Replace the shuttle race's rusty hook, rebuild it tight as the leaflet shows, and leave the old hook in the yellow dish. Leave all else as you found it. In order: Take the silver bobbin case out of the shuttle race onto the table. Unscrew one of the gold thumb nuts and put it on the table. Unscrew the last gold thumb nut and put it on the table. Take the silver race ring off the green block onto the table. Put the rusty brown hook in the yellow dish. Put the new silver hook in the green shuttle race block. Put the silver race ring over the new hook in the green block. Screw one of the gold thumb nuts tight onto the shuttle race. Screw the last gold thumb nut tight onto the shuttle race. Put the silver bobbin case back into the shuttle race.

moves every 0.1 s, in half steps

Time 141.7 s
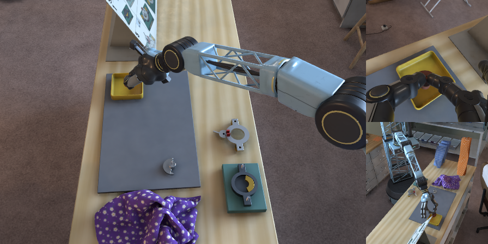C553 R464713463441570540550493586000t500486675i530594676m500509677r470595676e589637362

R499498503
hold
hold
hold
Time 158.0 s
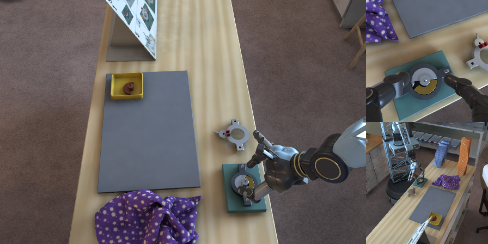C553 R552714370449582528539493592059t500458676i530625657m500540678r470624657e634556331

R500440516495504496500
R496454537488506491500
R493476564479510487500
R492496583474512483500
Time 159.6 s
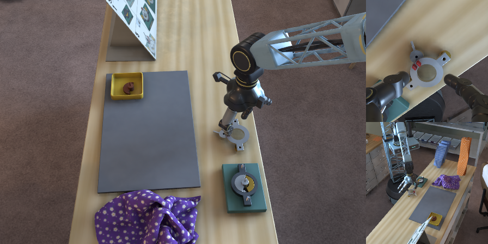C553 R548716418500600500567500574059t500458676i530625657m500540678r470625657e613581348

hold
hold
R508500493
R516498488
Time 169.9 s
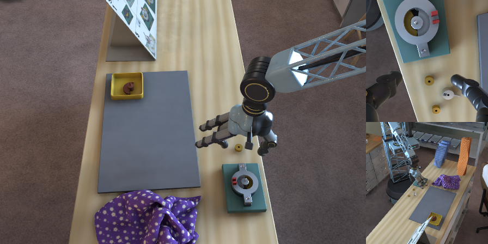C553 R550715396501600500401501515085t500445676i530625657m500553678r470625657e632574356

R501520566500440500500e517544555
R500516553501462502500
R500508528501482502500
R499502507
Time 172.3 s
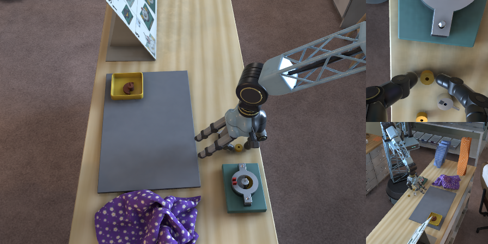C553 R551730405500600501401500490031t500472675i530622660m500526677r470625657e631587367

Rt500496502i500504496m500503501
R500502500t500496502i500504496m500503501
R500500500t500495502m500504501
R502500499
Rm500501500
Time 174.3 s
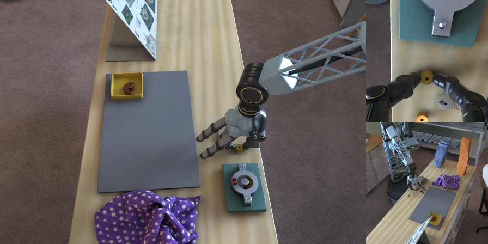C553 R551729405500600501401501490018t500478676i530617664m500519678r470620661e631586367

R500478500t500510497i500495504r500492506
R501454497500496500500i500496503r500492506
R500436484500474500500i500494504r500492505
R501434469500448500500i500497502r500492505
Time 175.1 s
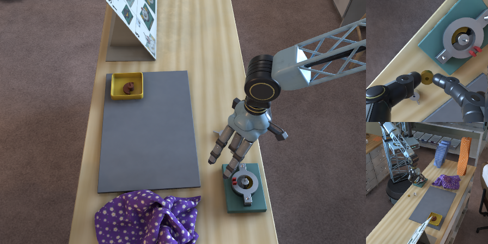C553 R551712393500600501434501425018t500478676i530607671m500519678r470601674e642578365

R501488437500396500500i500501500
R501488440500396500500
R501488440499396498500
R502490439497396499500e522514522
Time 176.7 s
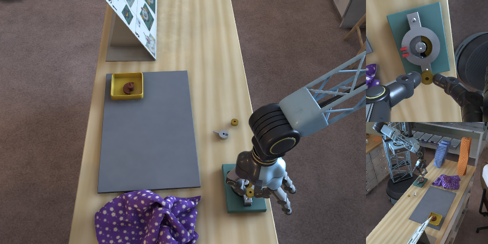C553 R551713358500600501597500477018t500478676i530607671m500519678r470599675e650588376

R500504500
R498508501
R497512499
R499510498
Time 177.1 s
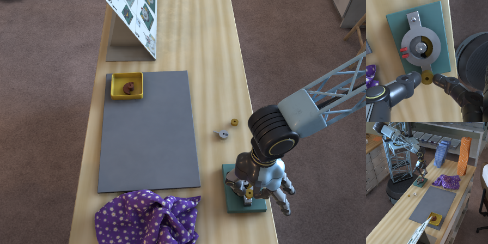C553 R551714358500600501597500476018t500478676i530607671m500519678r470599675e649588377

R499510498
R500510500
R500508500
R500508500
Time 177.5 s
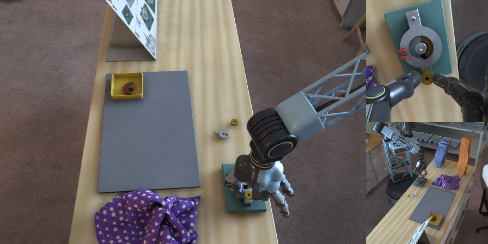C553 R551717358500600501597500476018t500478676i530607671m500519678r470599675e648589377

R500506500500512500500e498504501
R500504500500532500500
R501500502500556500500
R501500502500574500500
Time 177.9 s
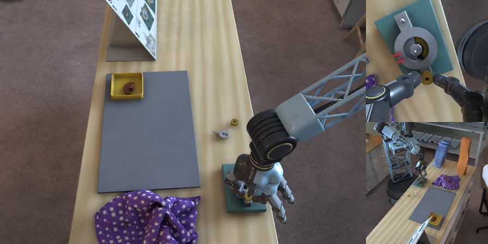C553 R551717358500600500589500454018t500479676i530607671m500520678r470599675e647588375

R501500502500584500500e485468469
R500500500500590500500
R500500500500592500500
R500500500500592500500e481468462
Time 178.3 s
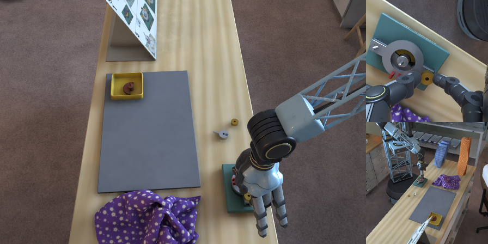C553 R551718358500600500550500413018t500478676i530607671m500520678r470600675e643580367

R500500500500590500500
R500500500500590500500
R500500500500592500500e477472460
R500500500500594500500
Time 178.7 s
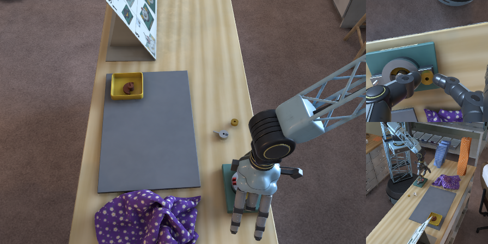C553 R551718358500600501474500404018t500478676i530607671m500519678r470599675e639573359

R500500500500596500500
R500500500500594500500e477478460
R500500500500594500500
R500500500500594500500
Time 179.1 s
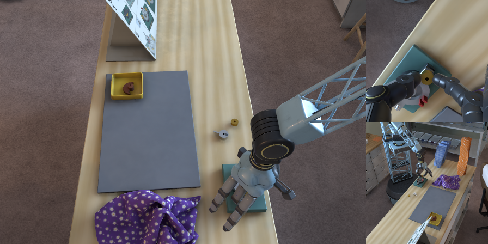C553 R551718358500600501416500445018t500478676i530607671m500520678r470599675e634568350

R499500498500596500500
R499500498500598500500e477486460
R500500500500598500500
R500500500500598500500
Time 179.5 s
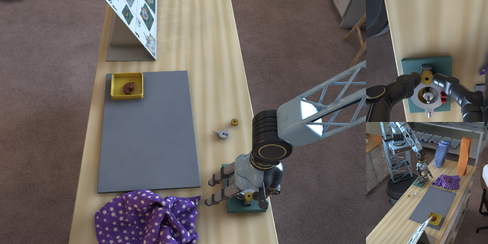C553 R551718358500600501401500517018t500478676i530607671m500519678r470599675e629564340

R499500498500600500500
R498500501500600500500
R498500501500586500500
R498500501500566500500
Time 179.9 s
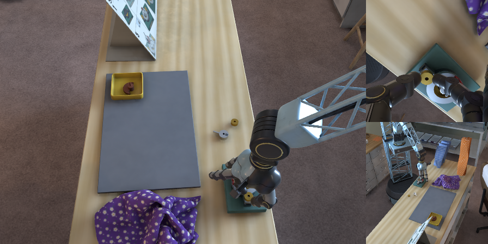C553 R551717358500600501432500573018t500478676i530607671m500519678r470599675e623562332

R498500501500540500500e491498489
R498500501500516500500
hold
hold
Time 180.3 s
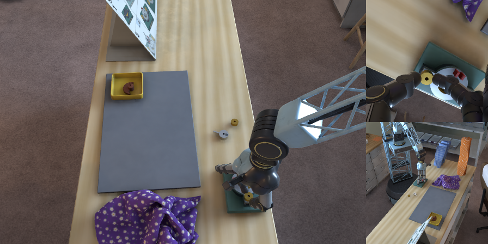C553 R551717358500600500453500588018t500478676i530607671m500519678r470599675e622562330

R498500501500500500500t500507498m500490497
Rt500502499i500501500m500497499
Rt500499500m500501500
hold
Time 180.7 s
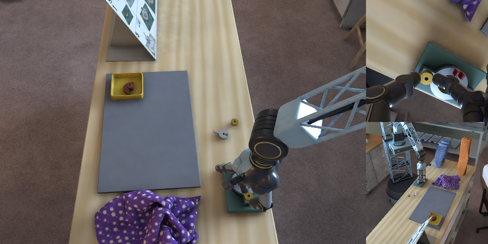C553 R551717358500600500454500589020t500476676i530606671m500520678r470599675e622562330

Ri500501500m500501500
Rt500499500i500498501m500501500
Rt500497500i500499501m500503500
Rt500494499i500506496m500506500r500509494
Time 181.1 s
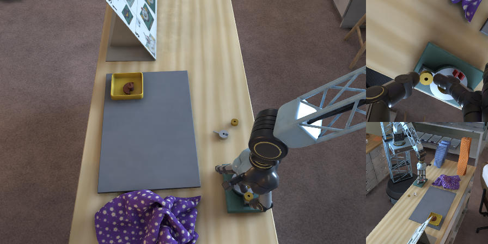C553 R551717358500600500454500589023t500475677i530604673m500521678r470599675e622562330

Ri500508495m500505500r500515491
Rt500497499i500514490r500520487
Ri500508494r500515489
Rt500501500i500506495
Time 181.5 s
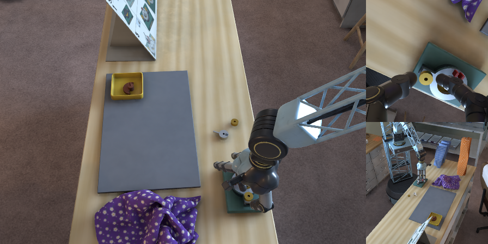C553 R551717358500600500453500588032t500470676i530616665m500526678r470618663e622562330

R502500499500494500500i500506495r500505496
R502500499500476500500i500507494r500508493
R500500500500452500500i500507494
R500500500500426500500r500505496
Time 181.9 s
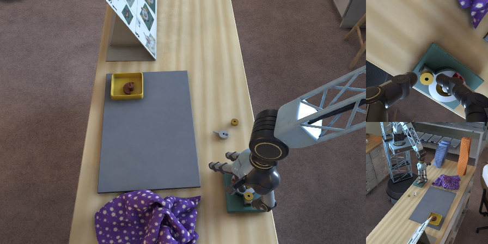C553 R551718358500600500442500582031t500471676i530622660m500526678r470621660e623562332

R500500500500410500500r500502498
R500498500500402500500e525512544
R500498500500400500500
R501500502500402500500
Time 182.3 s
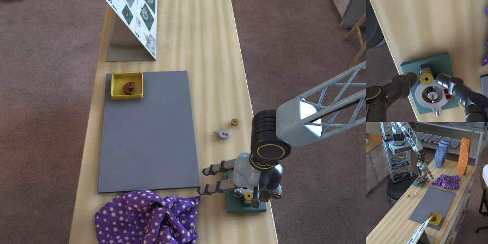C553 R551717358500600501403500526031t500471676i530625657m500526678r470624657e628564340

R500500500500402500500
R500500500500402500500
R502500499500402500500e528522549
R500500500500402500500
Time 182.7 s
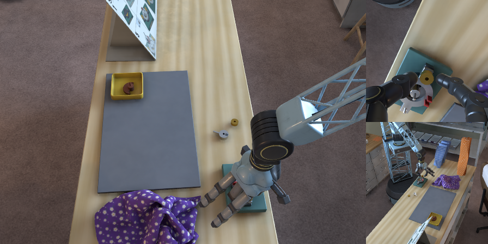C553 R551717358500600501412501453031t500471676i530625657m500526678r470625657e634568350

R501500502500404500500
R500500500500406500500
R500500500499406498500
R500500500499408498500
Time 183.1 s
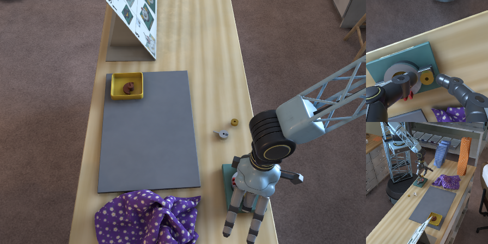C553 R551717358500600501475501403031t500471676i530625657m500526678r470625657e639573359

R500500500498408501500e524532546
R502500499500410500500
R503500501500410500500
R500502500500410500500e523536540
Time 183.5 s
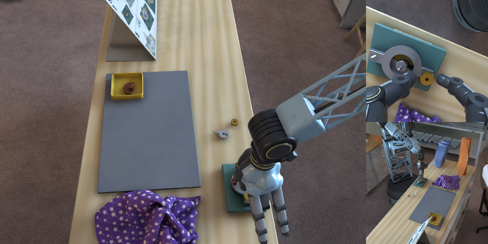C553 R551717358500600501543501410031t500471676i530625657m500526678r470625657e643580368

R500500500500410500500
R500500500500410500500
R500500500500418500500
R500500500500434500500e514530529
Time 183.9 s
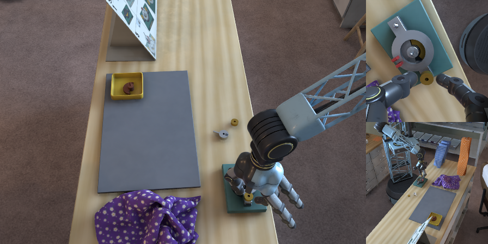C553 R551717358500600501590500456031t500471676i530625657m500526678r470625657e647587375

R501500502500456500500
R500500500500480500500
hold
R499500498500500500500
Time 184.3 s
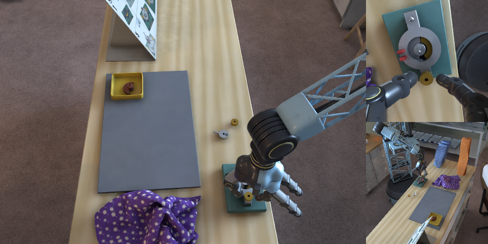C553 R551717358500600501597500476031t500471676i530625657m500526678r470625657e649590378

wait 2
Rt500503500m500497500
Rt500504500m500495500
Rt500504500
Rt500504500m500495500
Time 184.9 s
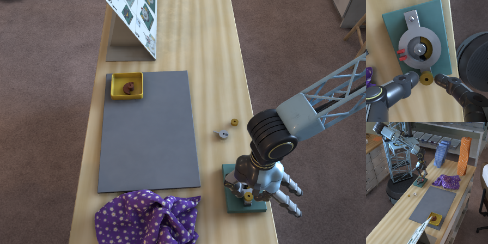C553 R551717358500600501597500476024t500474676i530625657m500522678r470625657e649591378

Rt500504500m500495500
Rt500504500m500495500
Rt500501500m500498500
Rt500503499i500498501m500494498r500497503
Rt500507497i500494505m500489495r500493506
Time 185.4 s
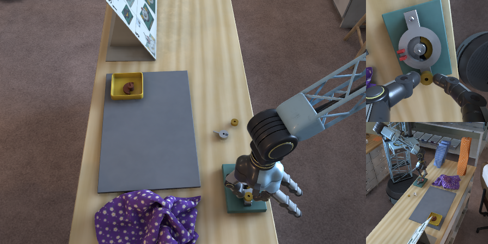C553 R551717358500600501597500476020t500477676i530623658m500520678r470624658e649590378

Rt500508497i500492507m500487495r500493506
Rt500509497i500492506m500486495r500492506
Ri500492506r500492506
R500500500500510500500i500492506r500492506
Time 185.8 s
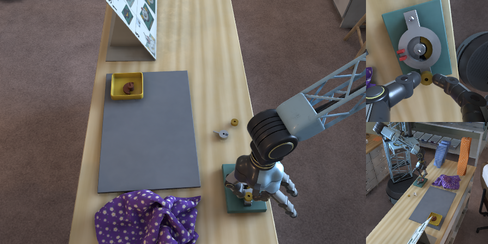C553 R551717358500600501597500475018t500478675i530614666m500519678r470614666e649591378

R500500500500530500500i500492505r500492505
R500500500500554500500i500492505r500492505
R500500500500576500500i500493504r500492505
R500500500500586500500i500492504r500492505e487468468
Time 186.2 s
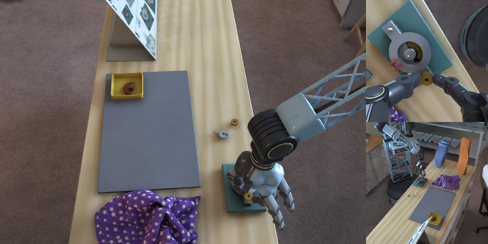C553 R551717358500600501575501434018t500478675i530605671m500519678r470605672e646585374

R499500498500590500500
R500500500500592500500i500493503
R500500500500590500500i500494503r500498501e482468464
R498500501500590500500
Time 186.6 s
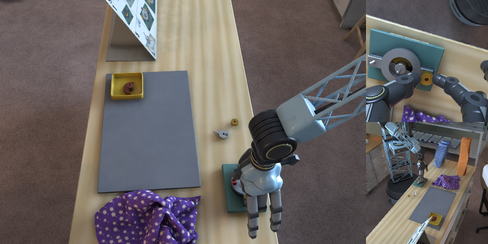C553 R551717358500600501517501401018t500478675i530597675m500519678r470600675e643578366

R498500501500592500500
R498500501500592500500
R498500501500594500500e479476463
R499500503500594500500
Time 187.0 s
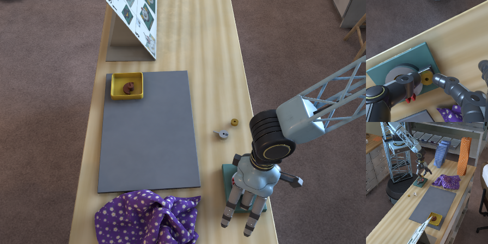C553 R551717358500600501448500415018t500478675i530595676m500519678r470599675e638572357

R499500503500596500500
R499500503500598500500
R499500503500598500500
R499500503500598500500
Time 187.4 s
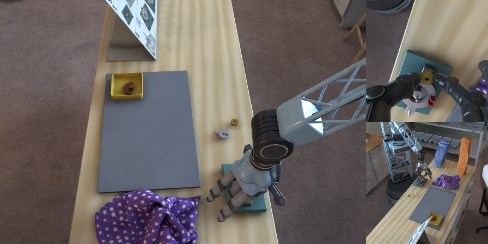C553 R551717358500600500407500463018t500478675i530595676m500519678r470599675e632567347

R501500502500598500500e478484462
R501500502500598500500
R502500503500600500500
R501500502500600500500
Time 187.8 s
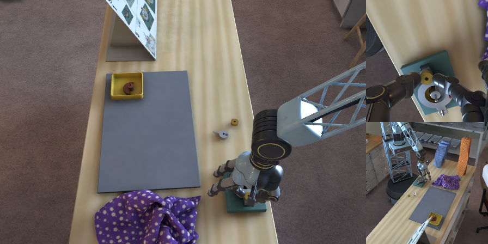C553 R551717358500600500411499546018t500478675i530595676m500519678r470599675e627563338

R501500502500598500500
R502500503500584500500e482494469
R502500503502566499500
R501500502502540499500
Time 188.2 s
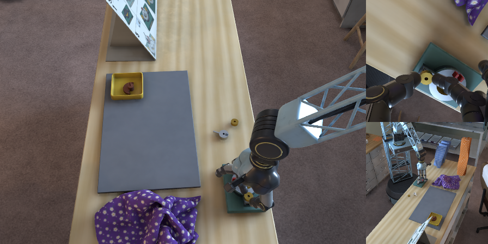C553 R551717358500600501451499587017t500478676i530595676m500518678r470599675e623562331

R503502501
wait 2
Rt500507498m500488496r500499500
Rt500503499m500495498
Rt500499500m500501500r500501500
Rr500501500
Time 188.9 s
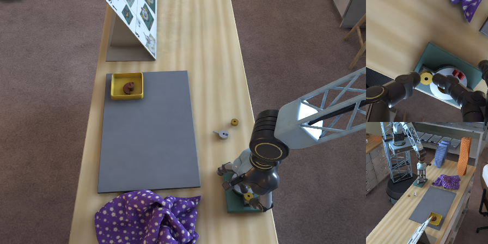C553 R551717358500600501453499589020t500476676i530595676m500520678r470600675e623561330

Rt500499500
Rt500499500m500501500
R500500500t500498500m500502500
Rt500494500i500505497m500507500r500504497
Rt500494500i500516491m500506500r500513492
